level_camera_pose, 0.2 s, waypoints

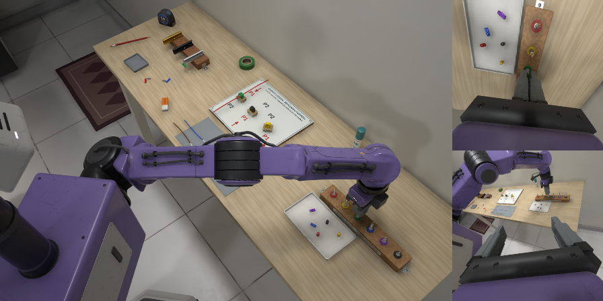R -28 660 116, 32 45 84, 89 17 -43, 94. L 278 936 490, 0 100 0, 81 0 58, 7. Camera 1014, -7 80 60, 100 8 0
R493665279532545584589517457094 L570734372500600500581500558007

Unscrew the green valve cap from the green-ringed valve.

L570734372500600500532500595000
